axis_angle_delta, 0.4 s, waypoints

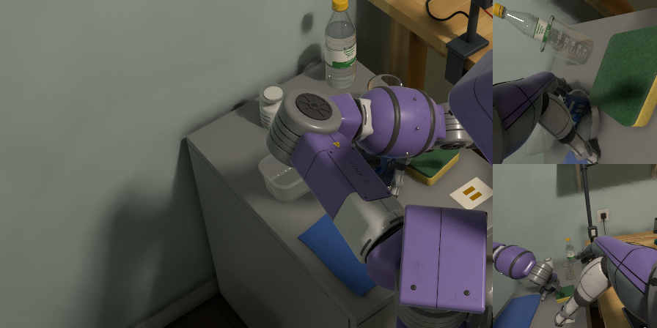R 508 -33 273, -17 74 -65, 86 43 27, 96, tips 15 -12 123, 21 106 124, 4 106 125, -13 107 122. L 562 292 21, -25 40 -88, -85 -52 0, 96, tips 19 17 121, 22 -106 122, 4 -108 121, -13 -119 114. Camera -449 241 1174, 64 19 -74, 18 -98 -10

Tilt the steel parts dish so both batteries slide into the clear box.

right position: 0.0 0.0 0.0
left position: 0.0 0.0 0.0; rotation: -0.29 -0.42 0.86 0.5; gripper: 7.7; thumb: -0.4 -0.7 0.1; index: -0.1 2.0 0.3; middle: 0.0 1.6 0.3; ring: 0.0 0.0 0.0
